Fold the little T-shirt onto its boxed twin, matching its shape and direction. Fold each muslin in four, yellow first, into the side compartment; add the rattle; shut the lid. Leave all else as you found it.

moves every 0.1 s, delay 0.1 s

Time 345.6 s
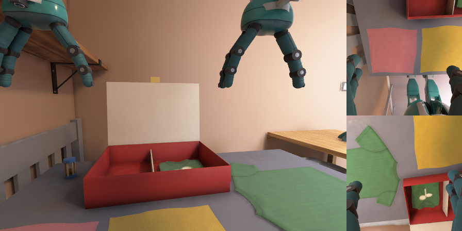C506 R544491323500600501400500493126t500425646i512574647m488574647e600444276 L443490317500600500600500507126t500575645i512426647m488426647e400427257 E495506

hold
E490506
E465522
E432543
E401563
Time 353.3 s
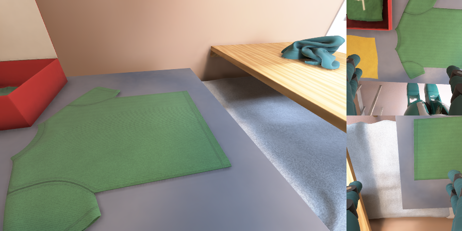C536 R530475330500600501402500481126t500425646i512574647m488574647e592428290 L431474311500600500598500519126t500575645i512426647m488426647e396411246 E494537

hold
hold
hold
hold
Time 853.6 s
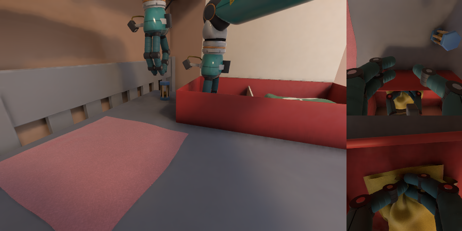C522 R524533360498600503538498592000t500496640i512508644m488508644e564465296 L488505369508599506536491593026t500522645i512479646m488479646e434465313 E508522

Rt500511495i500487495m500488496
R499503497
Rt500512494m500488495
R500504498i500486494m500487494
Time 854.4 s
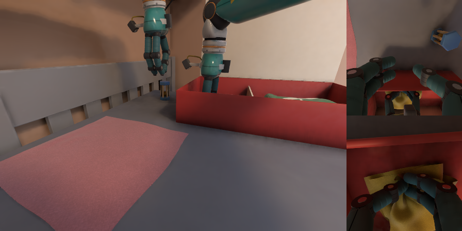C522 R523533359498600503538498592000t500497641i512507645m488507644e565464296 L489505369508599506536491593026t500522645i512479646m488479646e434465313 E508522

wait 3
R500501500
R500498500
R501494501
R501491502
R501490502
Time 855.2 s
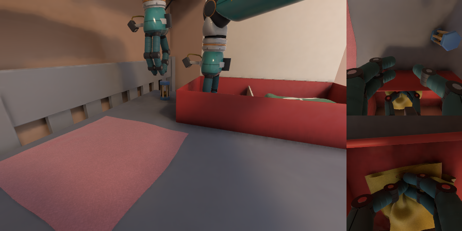C522 R523531360498600503538498593000t500496641i512507645m488507644e565464296 L488506369508599506536491593026t500522645i512479646m488479646e434466313 E508522

R500490502
R501491502
R500493501
hold
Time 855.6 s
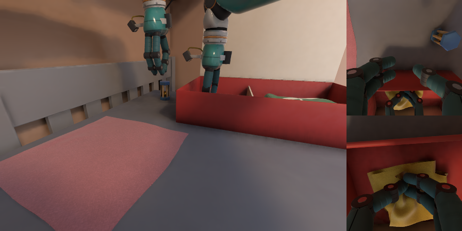C522 R524527360498600503538498593000t500496641i512507645m488507644e565461296 L489505369508599506536491593026t500522645i512479646m488479646e434465313 E508522

hold
hold
R501498501500507500500
R503496501500513501500
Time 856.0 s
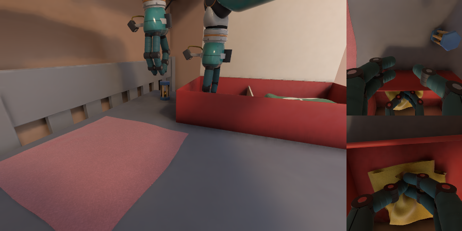C522 R524526361498600503544498590000t500496641i512507645m488507644e564461296 L488505369508599506536491593026t500522645i512479646m488479646e434465313 E508522

R503494502500515501500
R503494501500516501500
R503494501500517501500
R503495501500517501500
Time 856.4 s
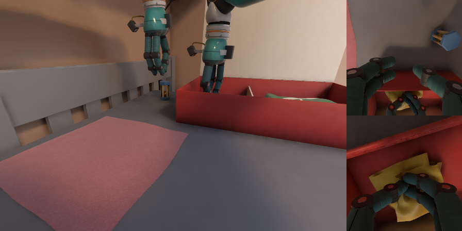C522 R525524361496600504564499577000t500497641i512507645m488506644e566460295 L488505369508599506536491593026t500522645i512479646m488479646e434465313 E508522

R503495502501516501500
R503495501501516501500
R504495501500517501500
R504495501500518501500
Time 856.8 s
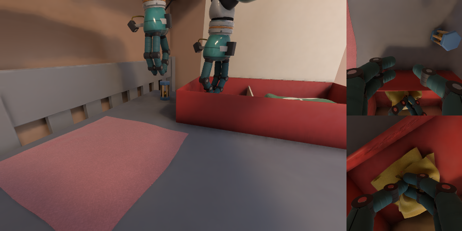C522 R527522361496600506582500558000t500497641i512507645m488506644e568458295 L489505369508599506536491593026t500522645i512479646m488479646e434465313 E508522

R504496501500517501500t500513493
R504496501500517501500m500487495
R504496501500518501500
R504497500500518502500i500486493m500487494
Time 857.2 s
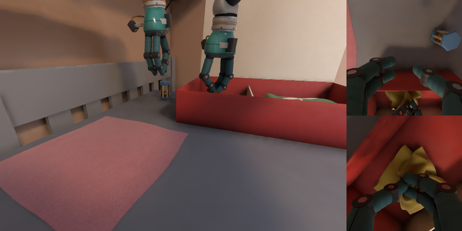C522 R528520362496600507594502535000t500496642i512507645m488505645e570457295 L489505369508599506536491593026t500522645i512479646m488479646e434465313 E508522

R504498500500517502500t500514492
R505498501500518503500
R505497501500518503500
R506497500500518503500
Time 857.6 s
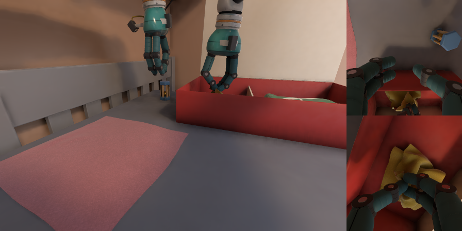C522 R530519362494599509599505512000t500497642i512507645m488505645e573456294 L489505369508599506536491593026t500522645i512479646m488479646e434465313 E508522

R505497500500518503500
R505497500499518503500
R506497500499518504500
R506498500500518504500i500485493
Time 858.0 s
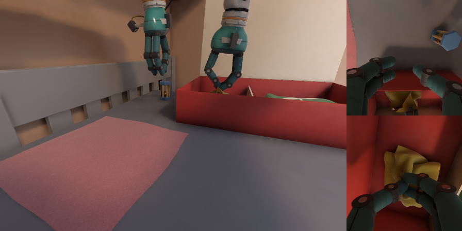C522 R533518362491599510598510485000t500497642i512507645m488505645e577456293 L488505369508599506536491593026t500522645i512479646m488479646e434465313 E508522

R506498500500519503500
R506498500500519503500
R506498500500518503500
R506499500500518503500
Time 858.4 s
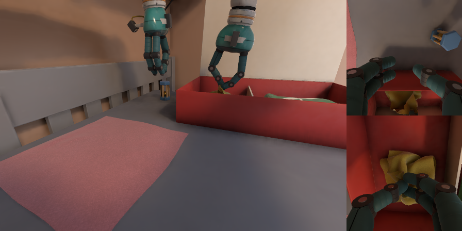C522 R535517362489599514590515459000t500497642i512507645m488505645e581455291 L488505369508599506536491593026t500522645i512479646m488479646e434465313 E508522

R505499500500518503500
R506499500500518503500 Lt500499500
R505499499500519503500 L502500499
R505500499499518503500 L504500498
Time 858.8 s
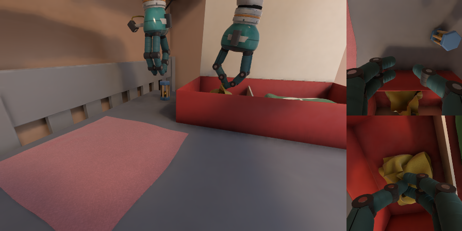C522 R537516362489598517574519436000t500497641i512507645m488505645e585454290 L489505369508599506536491593025t500521645i512479646m488479646e434465313 E508522

R505500499499518504500e506497498 L506499498
R505500499499518505500e507496497 L506499498
R504499499498518505500 L507500497
R504499500498517505500 L508500497499500499500
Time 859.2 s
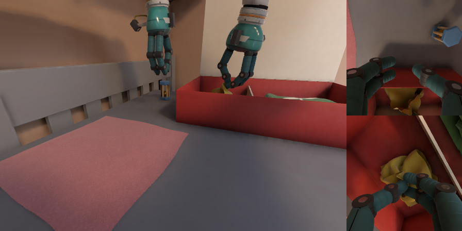C522 R539517362487597518550523416000t500497641i512507645m488505645e587454289 L492506368508599506536491593025t500521645i512479646m488479646e435465313 E508522

R504501500498517505500 L509500496
R504500500499517506500m500487494 L509499497
R504500499499517505500 L509499496
R504500499498517505500 L509499496
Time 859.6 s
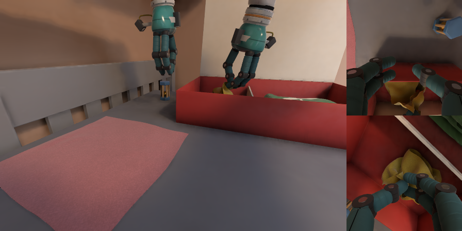C522 R541516361484597520529524407000t500497641i512507645m488505645e590453287 L495505366509599505536492593025t500521645i512479646m488479646e438465313 E508522

R504500499498517505500t500514492 L509499496
R504500499498516505500 L509500496499500499500
R504500499498516505500 L509500496
R503500499498516505500 L509499497
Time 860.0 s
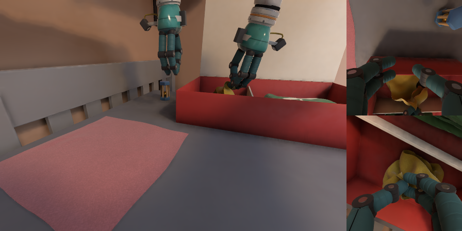C522 R543516361482596522503523403000t500497642i512507645m488505645e593453286 L499505365510599504536492593025t500521645i512479646m488479646e440465313 E508522

R503500499499516505500 L509499497
R503500499499516505500 L508499496
R503500499498515504500 L507499497
R503500499498515504500m500487493 L507499498499500499500
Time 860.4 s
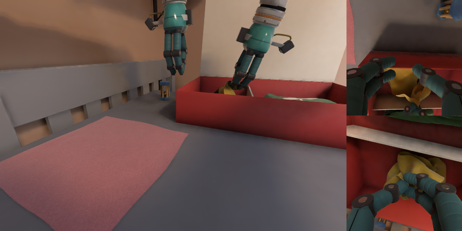C522 R544516361480595524476519405000t500497641i512507645m488505645e596453284 L503504363510599504536493593025t500521645i512479646m488479646e442464313 E508522

R503500499499515505500 L506500498
R503500499499514504500 L505500498
R501500499499509502500
R500500500
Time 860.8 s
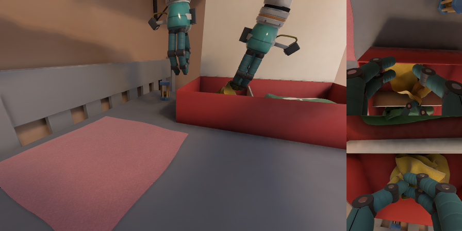C522 R545516360480594527460517410000t500497641i512507645m488505645e597453283 L505504363511599503536493593025t500521645i512479646m488479646e444464313 E508522

hold
hold
L506500497
L512501495
L515503494
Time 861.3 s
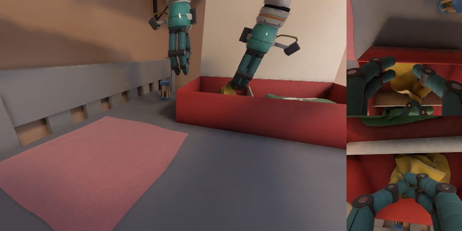C522 R545516360480594527460517410000t500497641i512507645m488505645e597453283 L506504362511599503536493593025t500521645i512479646m488479646e445464313 E508522

L516504493499500500500
L518506492
L518508493
L517510493499500501500
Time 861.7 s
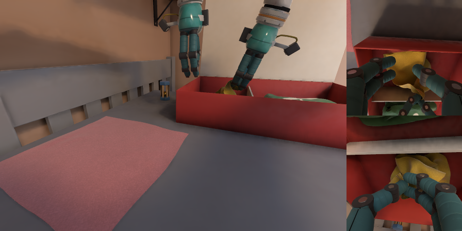C522 R545516360480594527460517410000t500497641i512507645m488505645e597453283 L513506359511599502536494593025t500521645i512479646m488479646e451465312 E508522

L514512494
L513515494499500501500
L511519495499500502500
L509521496499500502500
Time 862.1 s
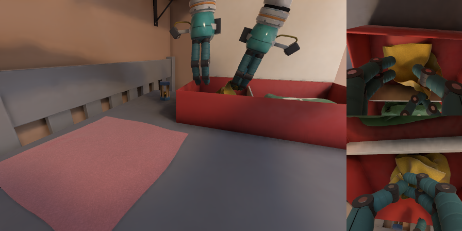C522 R545516360480594527460517410000t500497641i512507645m488505645e597453283 L520513356508600501536496593025t500521645i512479646m488479646e457467311 E508522

L507522497498500501500
L504520498498500501500
L502517499499500502500
L501515500
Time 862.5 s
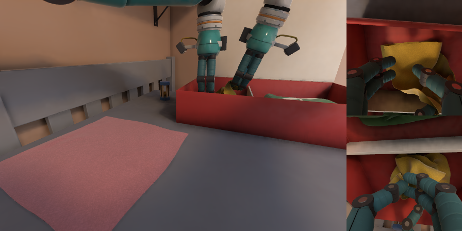C522 R545516360480594527460517410000t500497641i512507645m488505645e597453283 L522521355506600498536499593025t500521645i512479646m488479646e461471309 E508522

L500513500500501501500
L499507500
hold
L500500500
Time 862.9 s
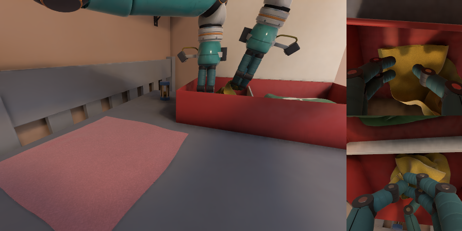C522 R545516360480594527460517410000t500497641i512507645m488505645e597453283 L522525355505600498536500593025t500521645i512479646m488479646e461472309 E508522

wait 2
L500502499
L500504498
L499506498501499501500
L500507498
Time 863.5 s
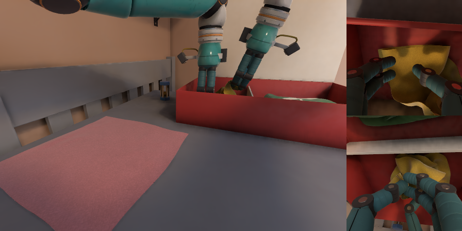C522 R545516360480594527460517410000t500497641i512507645m488505645e597453283 L522526355505600498536500593025t500521645i512479646m488479646e461473309 E508522

L500507497501500500500
L500507497
L499506497501500501500
L499505498
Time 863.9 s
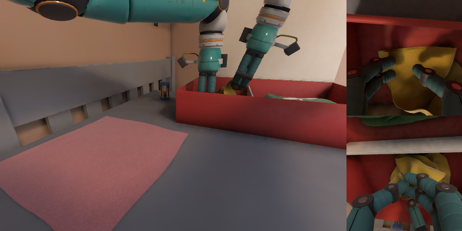C522 R545516360480594527460517410000t500497641i512507645m488505645e597453283 L522530354504600500536499593025t500521645i512479646m488479646e459475309 E508522

L500502499
hold
hold
L500501500
L500502500
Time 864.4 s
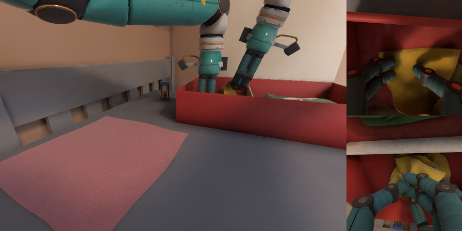C522 R545516360480594527460517410000t500497641i512507645m488505645e597453283 L522530353503600500536498593025t500521645i512479646m488479646e459476309 E508522

L500503500
L500503500
L500503500
L500504500
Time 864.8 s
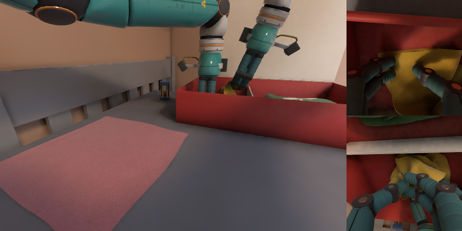C522 R545516360480594527460517410000t500497641i512507645m488505645e597453283 L522531353503600500536498593025t500521645i512479646m488480646e459476309 E508522

Lt500501500
Li500501501
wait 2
Lt500498500i500501500m500502500
L501503501t500491497i500506498m500507498
Lt500483494i500512496m500512496
L500503502t500478491i500517495m500517494
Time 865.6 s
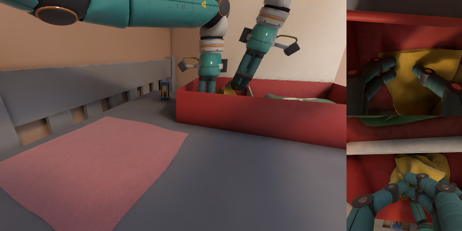C522 R545517360480594527460517410000t500497641i512507645m488505645e597453283 L522532353503600500536499593012t500514643i512484644m488485645e460476309 E508522

L500502502i500514495m500514495
Lt500491496i500509497m500509497
L501501501t500495499i500506499m500506499
L501502502t500497500i500504500m500503500
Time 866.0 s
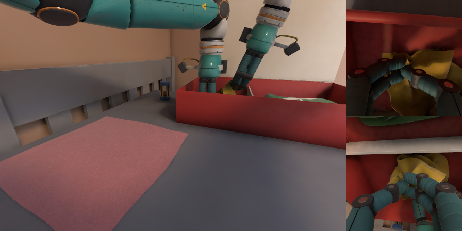C522 R545516360480594527460517410000t500497641i512507645m488505645e597453283 L522532354503600500536499593000t500504639i512492643m488494643e460476309 E508522

L501503502t500495499i500505499m500505499
Lt500496499
L500504501t500494498i500507498m500507498
L501504502
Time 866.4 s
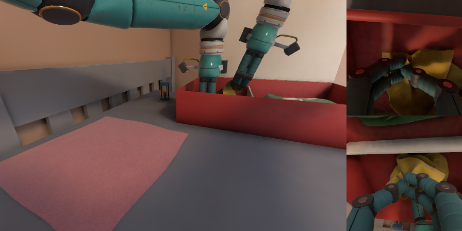C522 R545516360480594527460517410000t500497641i512507645m488505645e597453283 L522532354503600500536498593000t500504641i512492643m488493644e461476309 E508522

Lt500490495i500511496m500510496
L500503502t500489494m500511495
L500503502t500488494i500512496m500511495
Lm500511495
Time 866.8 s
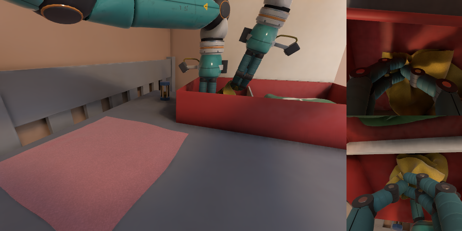C522 R545517360480594527460517410000t500497641i512507645m488505645e597453283 L522532355503600500536499593000t500503641i512492644m488495644e462476309 E508522

L500503502i500513495
Lt500488493
L500504501t500487493m500512495
hold
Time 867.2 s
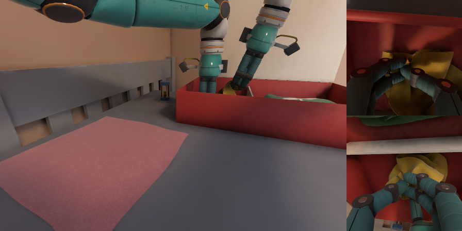C522 R545516360480594527460517410000t500497641i512507645m488505645e597453283 L523532355503600500536498593000t500503641i512493644m488496644e462475308 E508522

hold
L500503500
Li500514495
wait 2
L500501501t500486492m500512494
L500498502i500514494
L501494502
L501490502
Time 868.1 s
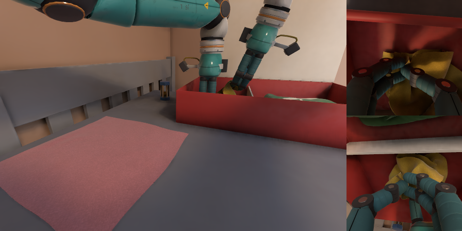C522 R545517360480594527460517410000t500497641i512507645m488505645e597453283 L523531356503600500536499593000t500504642i512494645m488496644e463475308 E508522

L501489502
L500490502
L500491502
L500493501
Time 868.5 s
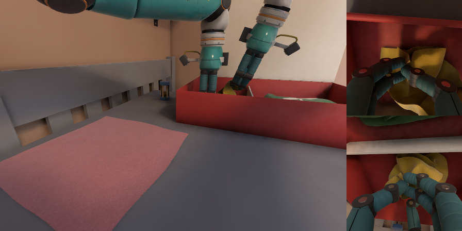C522 R545516360480594527460517410000t500497641i512507645m488505645e597453283 L523527356504600500536498593000t500504642i512494645m488496644e463472308 E508522

L501496500
hold
hold
hold
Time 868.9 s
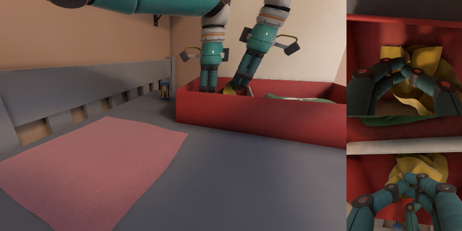C522 R545516360480594527460517410000t500497641i512507645m488505645e597453283 L523525356503600500536498593000t500504642i512494645m488496644e464471308 E508522

hold
hold
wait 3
R500495499501500499500 L500493500502500499500
R499491497502501498500 L500486500504500497500
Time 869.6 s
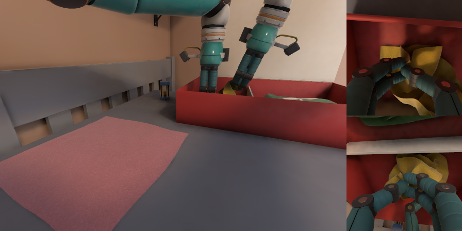C522 R545516360481594527460518410000t500497641i512507645m488505645e598452283 L523524356504600501536497593000t500504642i512494645m488496644e463471309 E508522

R498487496503501497500 L499481501506500497500
R498487496503501497500 L499481500506500497500
R498486497504501496500e500485497 L500479500506500496500
R499486497504502496500 L500480500507500496500
